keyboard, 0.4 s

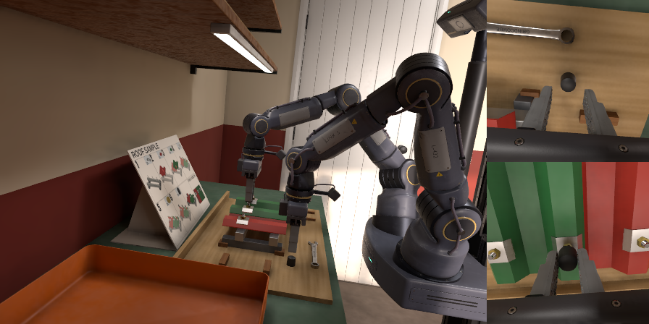R 47 311 1063, 0 100 0, -16 0 -99, 22. L 161 369 855, 0 100 0, -17 0 -99, 36. Base. Camera 439, 2 19 98, 100 -9 0

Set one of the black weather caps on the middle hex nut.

R> d1 f8 x21
